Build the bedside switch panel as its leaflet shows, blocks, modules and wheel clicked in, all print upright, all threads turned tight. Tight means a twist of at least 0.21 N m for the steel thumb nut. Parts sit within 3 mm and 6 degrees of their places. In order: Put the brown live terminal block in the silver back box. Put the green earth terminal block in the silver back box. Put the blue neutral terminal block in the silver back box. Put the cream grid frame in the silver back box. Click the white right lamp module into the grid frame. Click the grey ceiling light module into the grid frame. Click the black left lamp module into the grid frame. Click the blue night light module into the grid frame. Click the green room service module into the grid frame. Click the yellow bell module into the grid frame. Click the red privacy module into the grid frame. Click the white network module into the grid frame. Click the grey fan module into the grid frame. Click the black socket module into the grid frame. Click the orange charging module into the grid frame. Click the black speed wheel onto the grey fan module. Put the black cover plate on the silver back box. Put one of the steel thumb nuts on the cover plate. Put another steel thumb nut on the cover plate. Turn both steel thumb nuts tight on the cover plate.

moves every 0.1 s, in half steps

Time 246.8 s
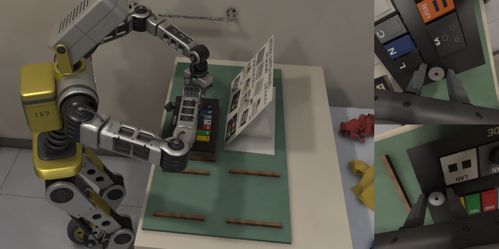C542 R506810566500600500503500600038e493753495 L512810627500600500419500559038e456742670

R500498500500384500500 L500498500500384500500
R500498500500384500500 L500498500501384499500
R500500500500384500500 L500500500501384499500
R500500500500384500500e501492501 L500500500500386500500e499494499
R500500500500384500500 L500500500500384500500
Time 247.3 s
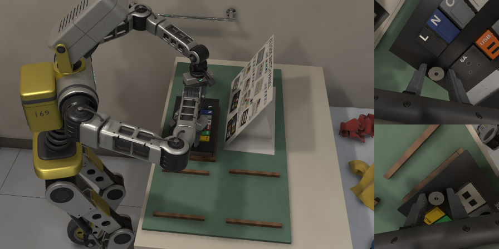C542 R506810566500600500412500547038e493751495 L512810627500600500411500454038e456740669

R500500500500386500500 L500498500500384500500
R500498500500386500500e501488501 L500498500500384500500
R500500500500384500500 L501500501500384500500e499488499
R500500500500384500500 L500500500500384500500
R500500500500384500500 L500500500500384500500
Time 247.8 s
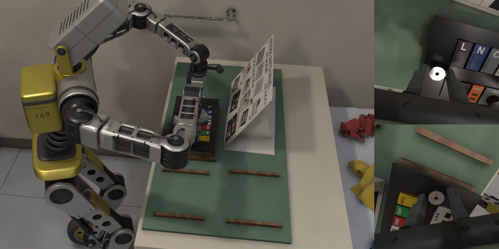C542 R506810566500600500418500443038e493749495 L512810627500600500502500400038e456738669

R500500500500384500500 L500500500501384499500
R500500500500384500500e501490504 L500500500500384500500
R500500500500384500500 L499500499500386500500
R500500500500384500500 L500500500500384500500
R500500500500384500500 L500500500500384500500
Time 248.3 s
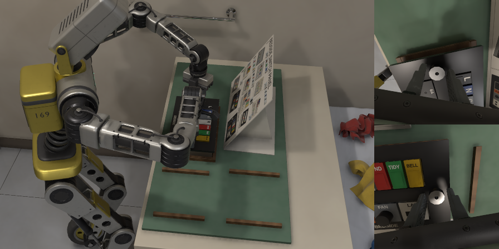C542 R505810566500600500515500401038e493748495 L512810627500600500590500457038e456737669

R500500500500384500500 L500500500500384500500
R500500500500384500500e500492497 L500500500500384500500
R500500500500384500500 L500500500500384500500e500488497
R500498500500410500500 L500500500500410500500
R500500500500458500500 L500500500500458500500
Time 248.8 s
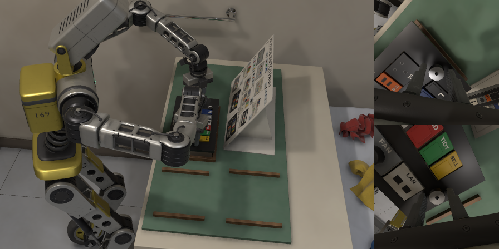C542 R506809566500600500590500457038e493747495 L512809627500600500587500550038e456735668

hold
hold
hold
R500500500500500500484 L500500500500500500484
hold
hold
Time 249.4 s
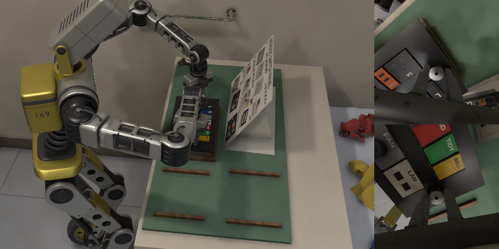C542 R506809566500600500594500466027e493747495 L512810627500600500581500559025e456734668

hold
R499500501500526500494 L500500500500526500496
R499500501500574500500 L500500500500574500500
R499500501500606500500 L500500500500606500500
R499500501500616500500 L500500500500614500500
